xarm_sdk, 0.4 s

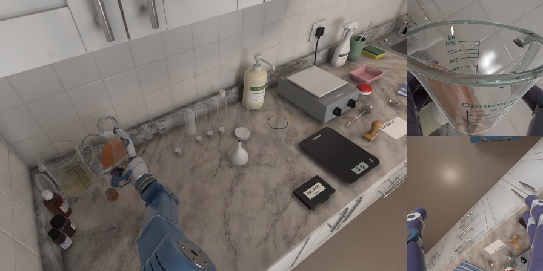R 548 -224 1243, 0 0 -100, 0 100 0, 126, tips 0 -75 146, 12 74 147, -12 74 147. L 564 836 1079, 49 83 27, 35 -47 81, 92, tips 0 55 146, 12 -55 147, -12 -53 147. Camera 148 428 1606, 68 19 -70, 22 -97 -5
right.set_servo_cartesian([548.4, -223.8, 1242.7, -179.9, -0.2, 180.0])
right.set_gripper_position(850)
right.move_thumb(0.0, -74.9, 145.6)
right.move_index(11.5, 73.6, 146.7)
right.move_middle(-11.5, 73.6, 146.7)
left.set_servo_cartesian([564.1, 835.5, 1078.6, 71.6, -31.3, 159.2])
left.set_gripper_position(618)
left.move_thumb(0.0, 54.8, 145.6)
left.move_index(11.5, -55.3, 146.6)
left.move_middle(-11.5, -52.5, 146.6)

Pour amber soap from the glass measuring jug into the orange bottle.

right.set_servo_cartesian([547.3, -224.9, 1243.1, -180.0, -0.1, 180.0])
left.set_servo_cartesian([562.1, 834.7, 1082.4, 71.1, -29.5, 159.7])
left.set_gripper_position(519)
left.move_thumb(0.0, 21.8, 143.2)
left.move_index(11.5, -25.9, 145.4)
left.move_middle(-11.5, -23.1, 144.6)
